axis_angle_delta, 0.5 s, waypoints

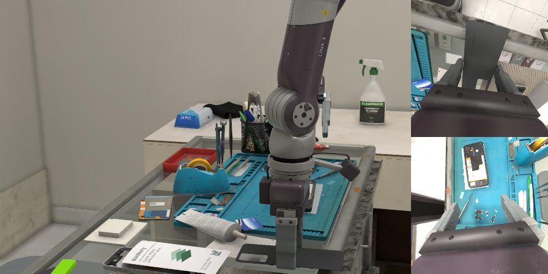R 414 -14 101, -8 59 -80, 99 14 0, 94. L 336 446 31, 1 1 -100, -8 100 1, 72. Base. Camera 121 1414 486, 33 -91 -26, -94 -33 -3

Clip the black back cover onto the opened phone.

right position: 0.0 -0.1 0.0; rotation: 0.97 -0.23 -0.04 0.1
left position: 1.8 -9.5 3.4; rotation: -0.03 -0.02 1.00 29.7; gripper: 6.6
base: 0.0 0.0 0.0
